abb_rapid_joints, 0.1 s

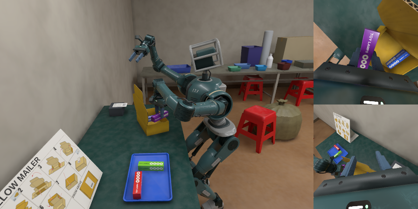R joints 120 46 -60 89 -81 87 17, 479 -171 463, 66 49 -57, 60 -80 1, 58. L joints 104 31 -82 112 -73 100 -65, 370 81 144, 0 1 -100, 52 -85 -1, 32. Torso joints 252. Base. Camera 611 1110 672, -20 -90 -39, -97 23 -4
T_ROB_R: MoveAbsJ [119.9,45.5,-59.6,89.5,-81.4,86.7,17.3], vmax, fine, tool0;
T_ROB_R: g_MoveTo 57.8;
T_ROB_L: MoveAbsJ [104.1,30.6,-81.8,111.8,-72.8,100.0,-65.1], vmax, fine, tool0;
T_ROB_L: g_MoveTo 32.1;
Set_torso [251.9];
Set_base [0.0,0.0,0.0];

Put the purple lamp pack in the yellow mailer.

T_ROB_L: MoveAbsJ [103.0,20.1,-81.7,106.8,-74.4,98.3,-66.9], vmax, fine, tool0;
T_ROB_L: g_MoveTo 29.8;
Set_base [0.0,0.1,0.0];
